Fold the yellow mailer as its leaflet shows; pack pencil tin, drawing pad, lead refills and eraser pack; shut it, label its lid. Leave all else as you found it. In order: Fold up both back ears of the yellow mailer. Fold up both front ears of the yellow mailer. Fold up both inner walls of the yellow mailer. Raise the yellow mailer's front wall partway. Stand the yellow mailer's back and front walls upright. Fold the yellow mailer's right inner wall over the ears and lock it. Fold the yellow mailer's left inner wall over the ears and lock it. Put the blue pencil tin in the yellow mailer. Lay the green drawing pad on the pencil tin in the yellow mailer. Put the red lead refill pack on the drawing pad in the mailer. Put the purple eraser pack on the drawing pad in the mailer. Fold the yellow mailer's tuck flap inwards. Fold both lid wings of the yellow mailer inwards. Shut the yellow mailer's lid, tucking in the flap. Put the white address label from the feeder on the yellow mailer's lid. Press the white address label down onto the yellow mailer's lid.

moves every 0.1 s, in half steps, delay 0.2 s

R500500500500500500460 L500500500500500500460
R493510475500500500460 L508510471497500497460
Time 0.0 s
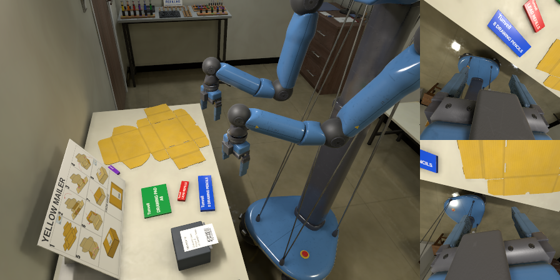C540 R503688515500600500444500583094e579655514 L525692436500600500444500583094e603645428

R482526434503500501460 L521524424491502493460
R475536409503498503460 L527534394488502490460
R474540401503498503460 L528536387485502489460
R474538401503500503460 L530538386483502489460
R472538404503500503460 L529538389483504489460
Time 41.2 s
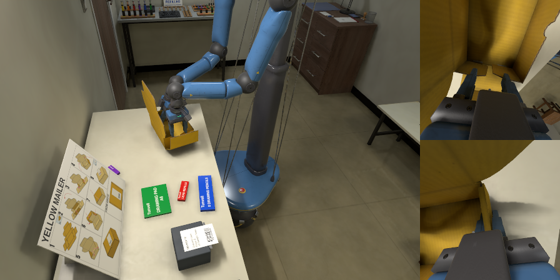C540 R435731559458588479455500589014e513658624 L465716513499600500589501545056e543655528

R496510500
hold
R496510501 L499506498
L502482499502496499500
R496510501 L509452496504490499500
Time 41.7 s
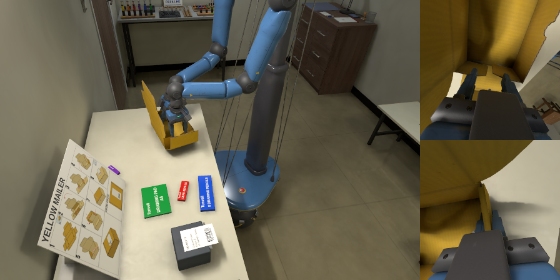C540 R435731559458588479455500589014e514658625 L465716513499600500589501545056e543655529

L530436484509470501500
L551436470517450504523
L555450454523440504500
L550464439525438504500
L538482430528438500500
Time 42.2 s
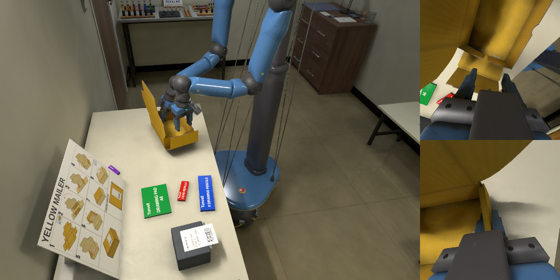C540 R435731559458588479455500589014e514658625 L473702508496600509573497568057e549656528

L528500427531438497500
L516520430534442494500
L508540435537446490500
L500556449538446488500
L495568463537446484500
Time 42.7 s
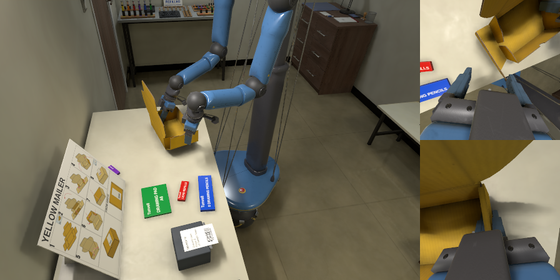C540 R435731559458588479455500589014e514658625 L481701489486593533525471592080e551656521

L493568481536444482500
L490560495532446484500
L489540506524458489500
L491516516512472493500
L483488534503484497500
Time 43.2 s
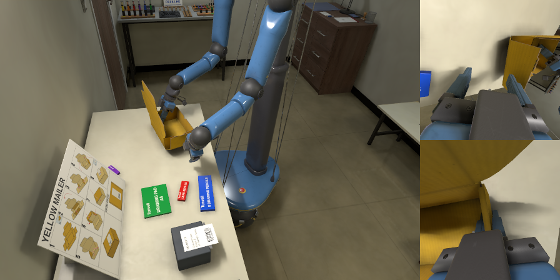C540 R435731559458588479455500589014e514658625 L480718483476581554473441576080e546652509

L471466554495494498500
L466464564489500493500
L465474566486502490500
L461488568479502491500
L461498566471500492500
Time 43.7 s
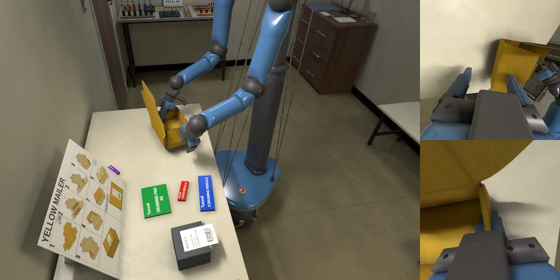C540 R435731559458588479455500589014e514658625 L474712496475583550462444574080e549655517

L461510555461498498500
L460520543453496507482
L462532529446494516500
L463540516442492522460
L472540500448490526460
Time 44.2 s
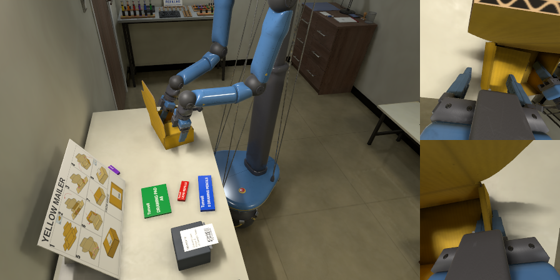C540 R435731559458588479455500589014e514658625 L464714511475595516460474588080e552657527

L482540485457488527463
L491548486475494518500
L499558492
L501540491
L507522489499498498466
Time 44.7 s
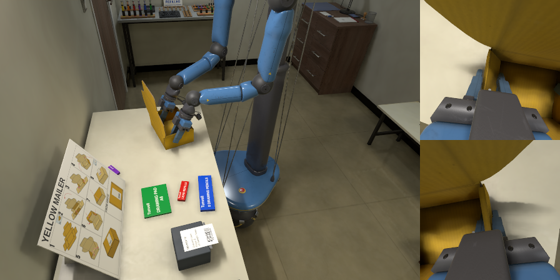C540 R435731558458588479455500589014e514658625 L458725511456587479456499590034e561658533

L507510489
L505506490
L502504495
hold
L501502497
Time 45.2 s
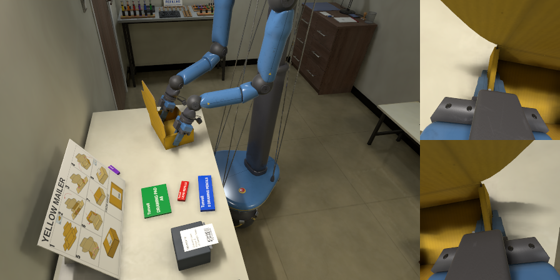C540 R435731558458588479455500589014e514658625 L459729509456587478455499589014e561658533

hold
hold
L501514497501500497507
L502526495
L502536495
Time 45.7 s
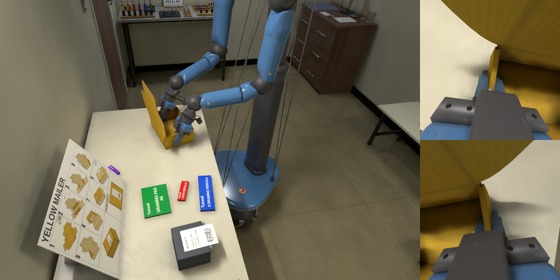C540 R435731558458588479455500589014e514658625 L459729509456587478455500589013e561658533

L502544495501500497507
L502546495
L502542495
L500542496
hold
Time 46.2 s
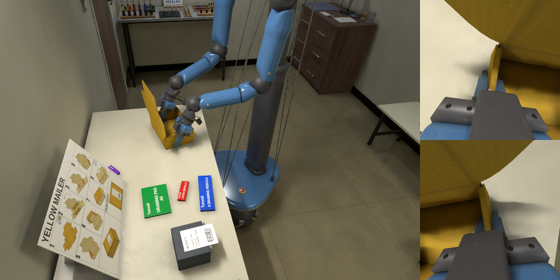C540 R435731558458588478455500589014e513658625 L459731509458588479455500589014e559658532

L500540494
L500538494
L500524494
L500510494
L500506494
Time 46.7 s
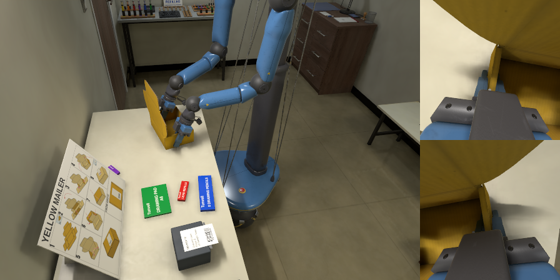C540 R435731558458588478455500589014e513658625 L459731509459589479455500589014e559658532

hold
hold
R497504503499500503516 L499500496498502505516
R497498503 L499494496
L498494494
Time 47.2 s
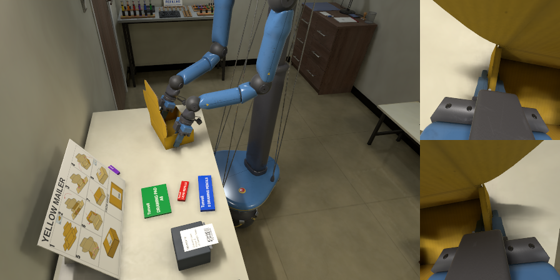C540 R435731558458588478455500589014e514658625 L459731509459589479455500589014e560658532

R497500503 L500496496498500505500
hold
hold
L498500501
hold
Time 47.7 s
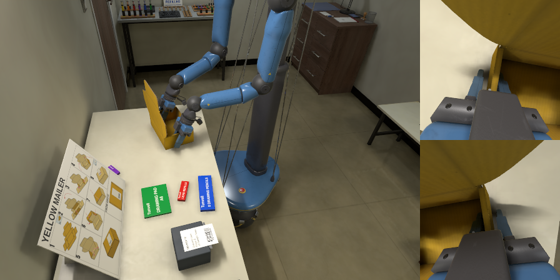C540 R434730559457588478455500589030e515658626 L460730508457588478455500589030e561658533

hold
hold
R500454500 L500450500
R500410500 L500402500
R501406502 L501404497502498499500
R508424510 L507430489503492497540
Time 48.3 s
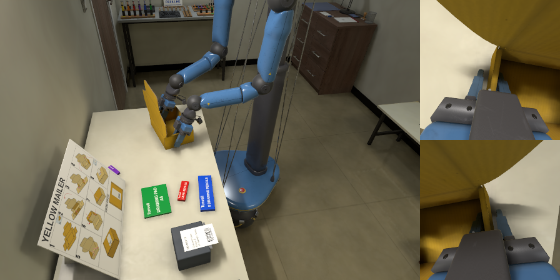C540 R434726559457588478455500589030e515658627 L459726508457587478455500589030e562658533

R532448535 L527464452510476492540
R558470564 L547492414515462490540
R570480579 L558504399519456489540
R567480575 L561508396519454487537
R541488547 L561514396520450486500
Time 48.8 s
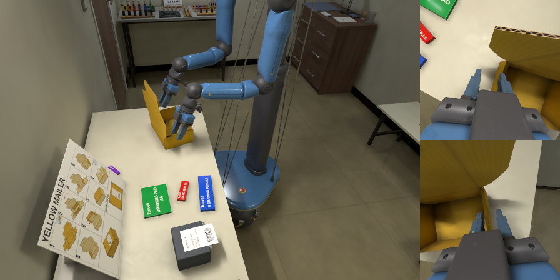C540 R441708566457587478455500589030e524658635 L465710498465591478441496580047e563658532

R514498516 L559518395522446485500
L554522394522442485500
R497502497 L554522394520442486500
L559520395517448487500
L560518398515454490500
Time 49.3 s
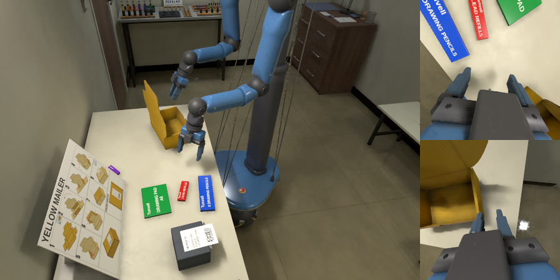C540 R451705577457587478455500589030e534656645 L481714469486598486409493541084e554657524

L563516400514456493500
L559518406512460493500
L535524440509472495500
L511526477503488497500
L501516497499496498500
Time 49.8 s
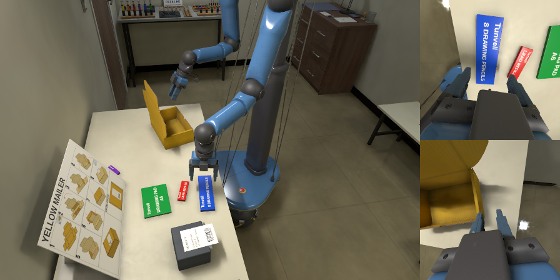C540 R451705577457587478455500589030e534656644 L497720441498600499400498497084e546651505

hold
hold
hold
hold
hold
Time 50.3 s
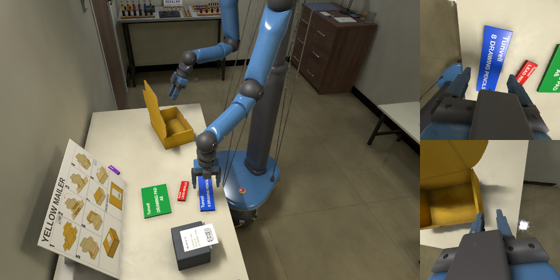C540 R451706577457587478455500589030e534656644 L499723438500600500400500491084e545650502

R502500499
R503498501
R503496501
hold
hold
